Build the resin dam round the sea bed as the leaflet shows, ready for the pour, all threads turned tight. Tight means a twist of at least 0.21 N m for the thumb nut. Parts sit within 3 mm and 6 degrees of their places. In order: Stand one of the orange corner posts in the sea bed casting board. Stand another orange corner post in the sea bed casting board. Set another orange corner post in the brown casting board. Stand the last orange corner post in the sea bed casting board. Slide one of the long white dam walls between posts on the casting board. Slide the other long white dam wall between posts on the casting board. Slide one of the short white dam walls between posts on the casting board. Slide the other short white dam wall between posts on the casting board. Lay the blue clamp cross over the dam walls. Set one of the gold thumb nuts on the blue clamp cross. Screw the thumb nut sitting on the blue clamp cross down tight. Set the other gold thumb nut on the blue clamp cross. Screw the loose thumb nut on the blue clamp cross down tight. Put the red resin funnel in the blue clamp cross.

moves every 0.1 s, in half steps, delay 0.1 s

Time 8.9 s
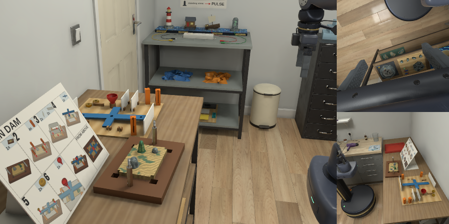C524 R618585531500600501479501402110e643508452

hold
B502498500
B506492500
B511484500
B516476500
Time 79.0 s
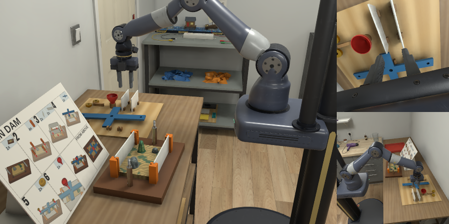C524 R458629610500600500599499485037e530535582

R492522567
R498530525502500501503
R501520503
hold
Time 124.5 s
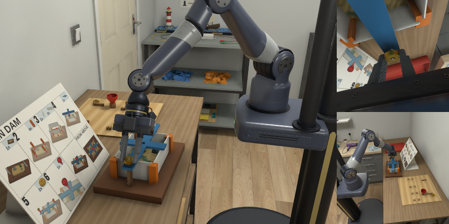C524 R478632459486583446597501477035e540524520

hold
hold
hold
R502478501
R502456501
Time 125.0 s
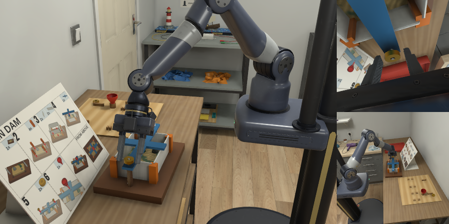C524 R478630459486583446597501477044e541524521

R503438502502494504500
R503434502506482509500
R503456502510466514500
R502486501514452519500
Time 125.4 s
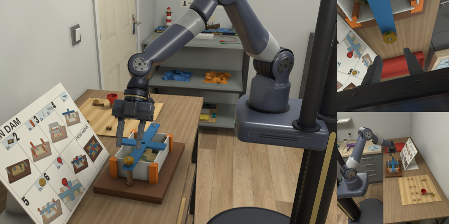C524 R478618459488584448599508490044e545518523

R502500501516446523500
R504500501516444523503
R504500501517442521500
R503500502517442521500
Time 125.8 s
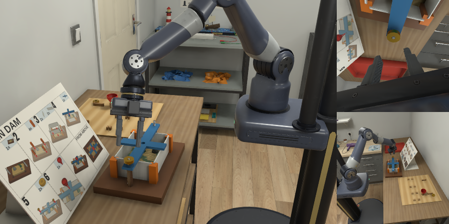C524 R479619459495589455592522533047e544520521

R502500504516442520500
R502500504517442518500
R503500502518442517500
R502500501518444517500
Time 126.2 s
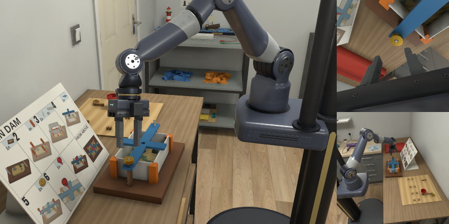C524 R479619459499594466565526571047e543523518

R501500503518442517500
R502500504517442514500
R502500504518440512500
R502498504518440512503
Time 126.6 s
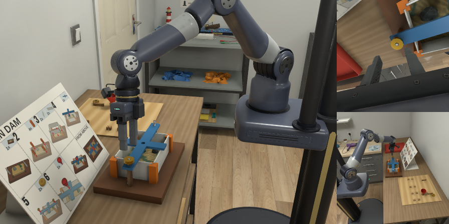C524 R479619460501598479525520595047e542526515

R499500504519440510500
R499500504519442508500
R501504503520444506500
R502508504518448505500
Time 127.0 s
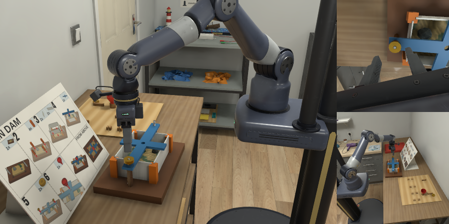C524 R478620460500600495480505598050e542529510

R502520504511468502500
R501530503
R501522503
hold
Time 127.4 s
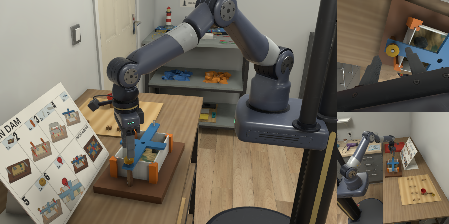C524 R478625460500600500466500594050e541532508

hold
hold
R502506501502500501496
R502516501502500501494
R503524499
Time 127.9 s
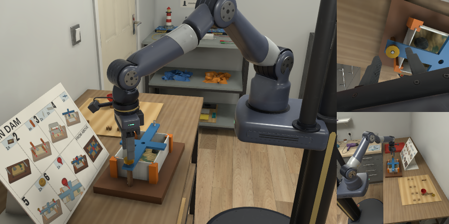C524 R478626461500600500466500594044e540533507

R502526501499500502500
R502522501
R503516502
R502508501
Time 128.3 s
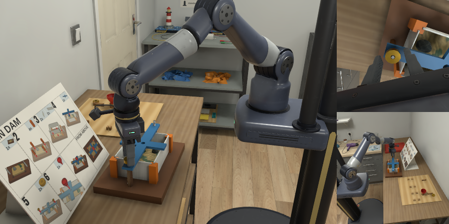C524 R478632460499600500466500594044e539535507

hold
hold
R503498502500500500460
R503498502500500500460
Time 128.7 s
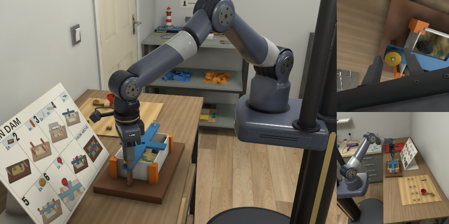C524 R478632460499600500466500594044e539535507

R502498501500500500460
R502498501500500500467
hold
hold
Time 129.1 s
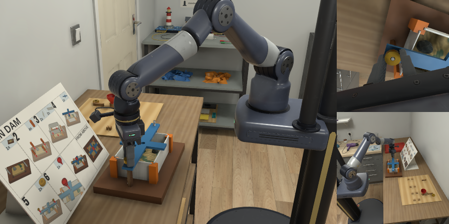C524 R478632460499600500466500594029e539535507

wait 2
R502498501500528500500
R502498501500558500500
R502498501502584501500
R502498501502602501500
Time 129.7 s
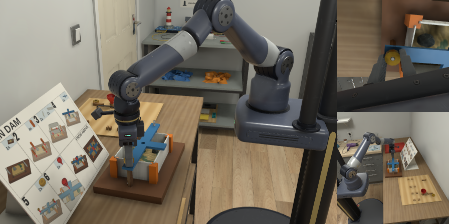C524 R478632460499600500504500600029e539535507

R501498503500610500500
R501498503500610500500
R501498503502610501500
R501498503502610501500
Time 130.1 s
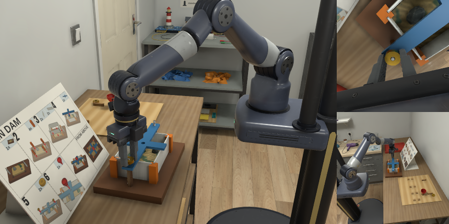C524 R478632460499600500576500565029e539536506

R502498504500610500500
R503498502500610500500
R503498502501610498500
R503498502501610498500
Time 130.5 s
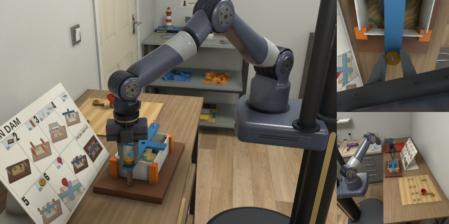C524 R478633460500600500599500489029e539536506

R503498502500612500500
R503498502500612500500
R503498502501610498500
R503498502501610498500
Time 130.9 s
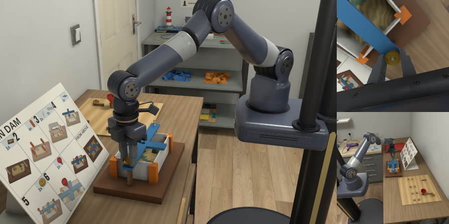C524 R478633460500600500559500419029e539536507

R503498502500610500500
R503498502500610500500
R503498502500612500500
R504498501502610501500
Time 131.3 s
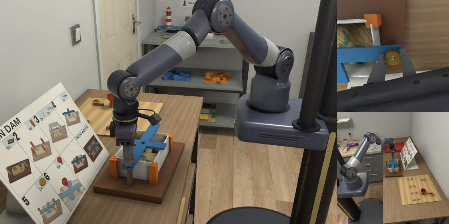C524 R478633460500600499480499402028e539535507

R504498501501610498500
R504498501500612500500
R504498501500610500500
R503498499500610500500
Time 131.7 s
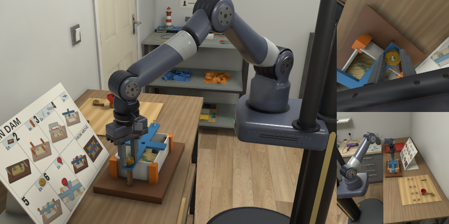C524 R478633461499600499414499448028e539535507

R503498499500610500500
R503498499500610500500
R503498499500608500500
R503498499500602500500
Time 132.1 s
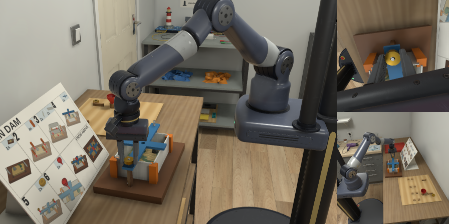C524 R478633461499600499404499527028e539535507

R503498499500578500500
R502498501500552500510
R502498501500526500509
R502498501500510500500
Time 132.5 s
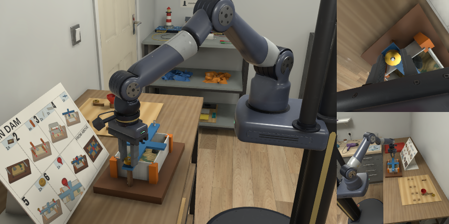C524 R478633460499600500423499564038e539535507

hold
R502498501500494500500
R502498501500472500500
R502498501500444500500
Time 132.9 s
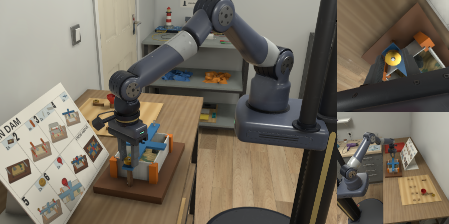C524 R478633460499600500421499562037e539535507

R502498501500416500500
R502498501500398500500
R502498501498392499500
R503498502498390499500
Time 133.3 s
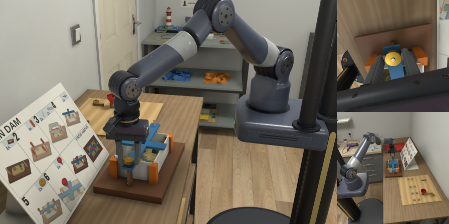C524 R478633460499600499400499492037e539535507

R502498504500390500500
R502498501500390500500
R502498501498390499500
R502498501498390499500
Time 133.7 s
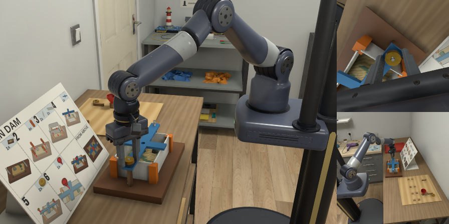C524 R478633460500600499439500421037e539536507

R502498504500390500500
R503498502499388502500
R502498501498388499500
R502498501500390500500
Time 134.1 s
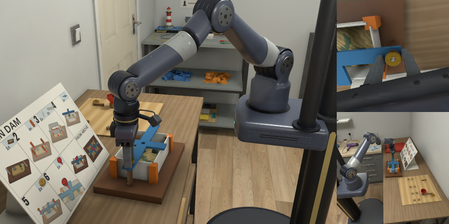C524 R479633460501600500517499401037e539536507

R501498503500390500500
R502496501500390500500
R502498501500388500500
R503500502498388499500
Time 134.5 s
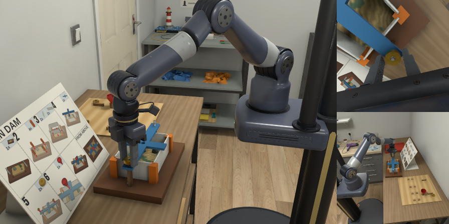C524 R478633460500600501584500446037e539536506

R503498502498390499500
R501498503500390500500
R502498501499390502500
R502498501500392500500
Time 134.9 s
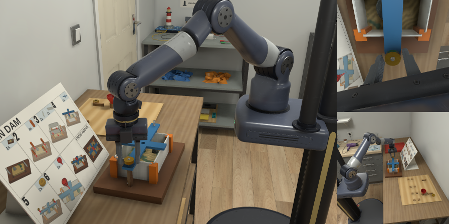C524 R478633461500600501597500525037e539536506

R502498501500390500500
R502498501498388499500
R502498501498390499500
R501498503499390502500
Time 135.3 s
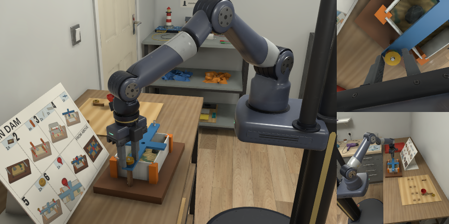C524 R478633460500600501547499588037e539536506

R502498501499392502500
R502498501500398500500
R502498501500422500500
R502498501500448500487
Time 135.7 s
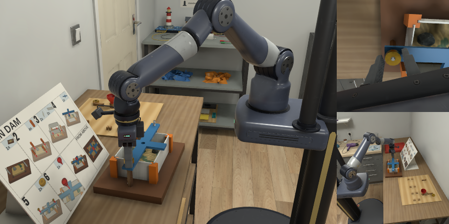C524 R478633460499600501478499598037e539536506

R503498502500474500500
R503498502500492500500
R502498501
hold
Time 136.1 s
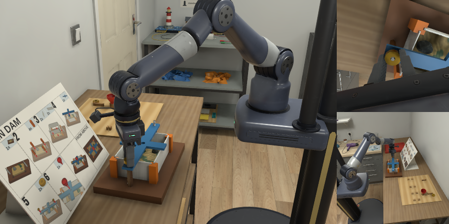C524 R478633460499600501466499594027e539535506

R502498501500500500496
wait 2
R502498501500528500500
R502498501500558500500
R502498501500584500500
R502498501500600500500
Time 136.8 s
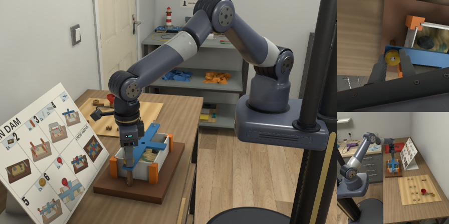C524 R478633460499600501495499600027e539536506

R502498501500608500500
R502498501500612500500
R502498501500610500500
R502498501502610501500
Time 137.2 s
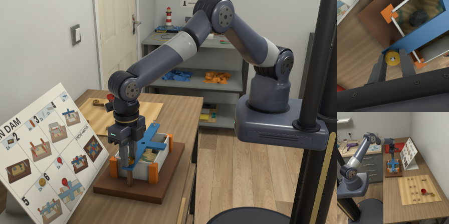C524 R478633460500600501569500573027e539536506

R503498502502610501500
R503498502500612500500
R503498502500610500500
R503498502500610500500
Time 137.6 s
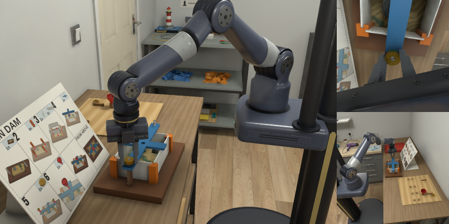C524 R478633460500600500600500499027e539536506

R503498502500610500500
R503498502500610500500
R503498502500612500500
R503498502501610498500
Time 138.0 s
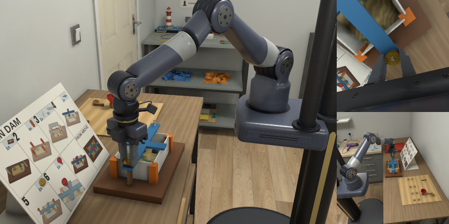C524 R478633460500600500567500425027e539536507

R503498502501610498500
R503498502500612500500
R503498502500610500500
R503498502500612500500
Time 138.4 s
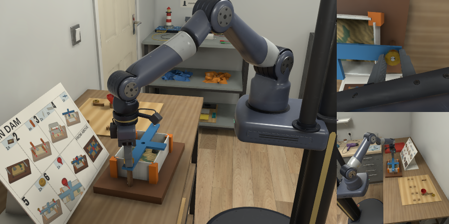C524 R478633460500600499490499400027e539536507

R503498502500610500500
R502498501501612498500
R502498501501610498500
R502498501502610501500
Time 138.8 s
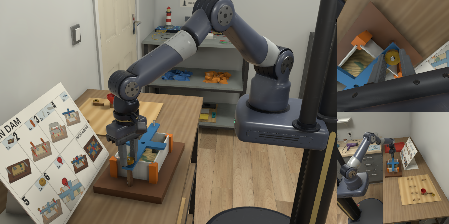C524 R478633460500600499420499440027e539535507

R502498501502610501500
R502498501500610500500
R502498501500606500500
R502498501500602500500
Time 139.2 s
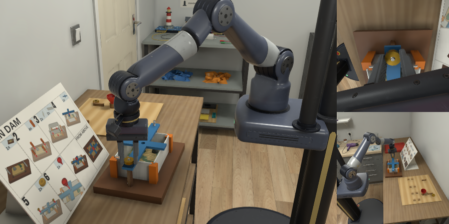C524 R478633461499600499402499517027e539535507

R502498501500578500500
R502498501500554500510
R502498501500528500500
hold
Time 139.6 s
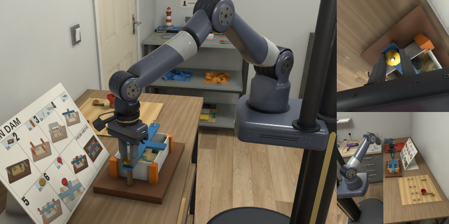C524 R478633460499600500423499564034e539535507

hold
R502498501500494500500
R502498501500472500500
R503498502500444500500
